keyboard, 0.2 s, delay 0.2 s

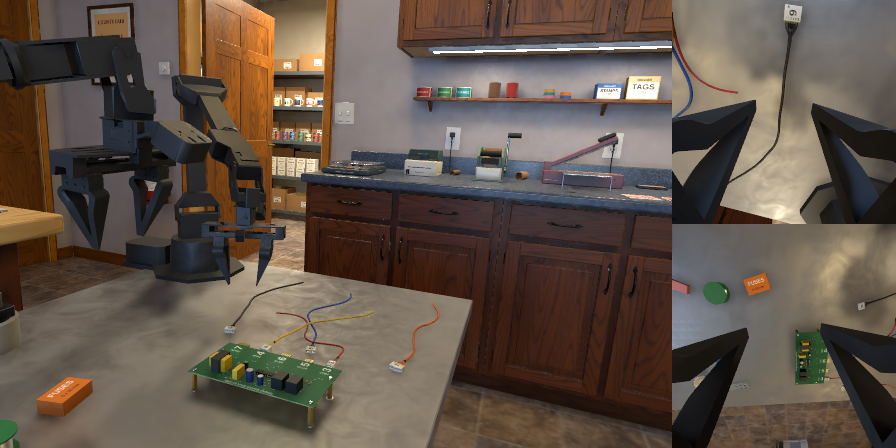R -254 128 530, -5 100 6, 35 -4 93, 66. L -162 272 806, 0 100 -9, -100 0 0, 51. Camera 339, 1 20 98, 100 -4 0

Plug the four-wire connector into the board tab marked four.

L> d1 r22 w4 z15
